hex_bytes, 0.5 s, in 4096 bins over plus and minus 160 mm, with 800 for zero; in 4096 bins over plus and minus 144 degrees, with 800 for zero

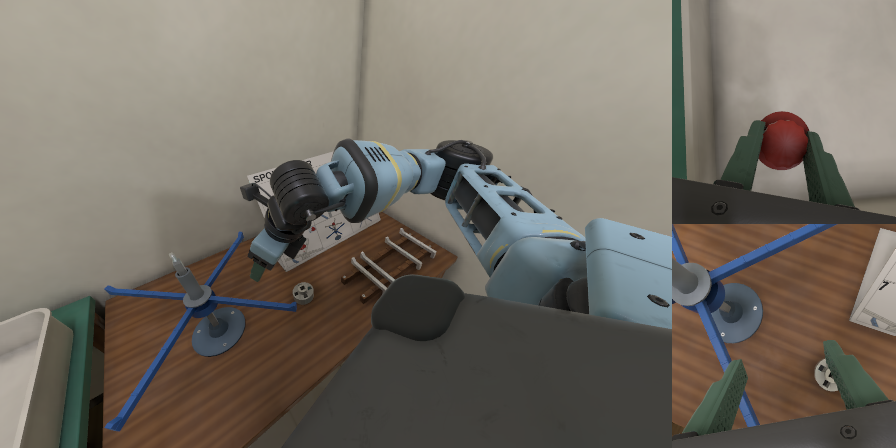R -143 348 322, -43 88 18, 34 -3 94, 68. L -598 362 -127, -17 91 38, 92 1 39, 34. Base. Head -50 38. Camera 1298, 0 61 79, 100 0 0

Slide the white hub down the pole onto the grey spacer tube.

3FFA77B797E17CD85D456800800800800800800CCE800800800800800
